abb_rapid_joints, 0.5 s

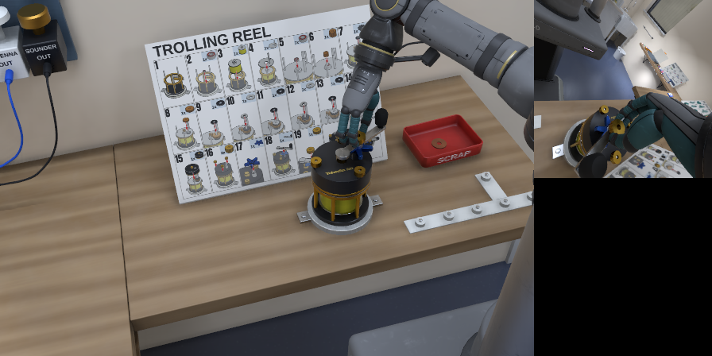R joints 39 81 94 68 -46 100 -92, 492 64 996, 0 1 -100, -60 80 0, 20, tips 13 24 104, 20 57 105, 5 55 104. Torso joints 578. Base. Camera -220 350 1658, 70 -13 -70, -23 -97 -6
MoveAbsJ [39.4,81.1,94.0,68.3,-45.7,99.7,-92.0], vmax, fine, tool0;
g_MoveTo 19.5;
Set_thumb [12.9,23.9,103.8];
Set_index [19.9,56.6,104.9];
Set_middle [5.4,55.4,104.4];
Set_torso [578.4];
Set_base [0.0,0.0,0.0];

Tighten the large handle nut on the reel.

MoveAbsJ [55.1,79.1,94.8,88.8,-47.6,75.1,-60.5], vmax, fine, tool0;
g_MoveTo 4.7;
Set_thumb [13.9,36.5,99.9];
Set_index [18.9,49.1,103.1];
Set_middle [5.4,49.8,102.7];
Set_base [0.0,-0.1,0.0];
